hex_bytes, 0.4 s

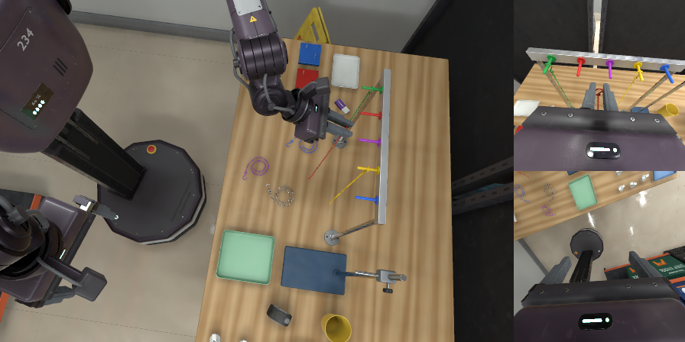R -244 509 23, 0 100 0, -37 0 -93, 110. L 206 682 296, 86 50 -13, -15 0 -99, 13. Base. Camera 1873, 1 96 28, 100 -1 0

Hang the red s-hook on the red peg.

8007F67FE80080080000081763883B800800800FFF800800800
